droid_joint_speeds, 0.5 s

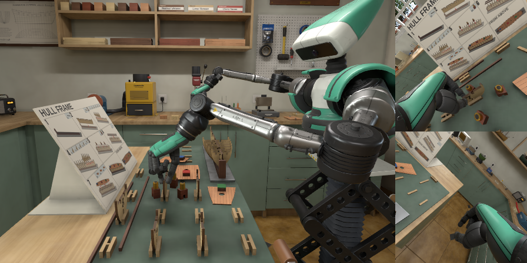R joints 126 78 -109 88 100 -63 -9, 547 -438 173, 0 0 -100, 96 28 0, 5, tips 15 33 124, 16 61 125, 6 43 74, -10 40 66, -22 39 60. L joints 65 59 -52 102 51 -75 44, 583 293 69, 0 0 -100, -99 -12 0, 0, tips 15 -37 125, 16 -54 126, 7 -44 74, -10 -40 66, -21 -39 59. Torso joints 241. Base. Camera 442 970 335, 8 -98 -19, -100 -8 1

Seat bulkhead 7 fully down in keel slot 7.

[0.00, 0.00, 0.00, 0.00, 0.00, 0.00, 0.00, 0.95, 0.000, 0.000, 0.000, 0.000, 0.000, 0.000, 0.000, 0.000, 0.000, 0.000, 0.000, 0.000, 0.000, 0.000, 0.000, 0.03, 0.00, 0.01, 0.01, 0.02, -0.04, -0.01, 1.00, 0.002, -0.027, -0.010, 0.003, 0.023, -0.010, 0.000, 0.000, -0.011, 0.000, 0.000, -0.011, 0.002, 0.000, -0.008, 0.000, 0.000, 0.000, 0.000]
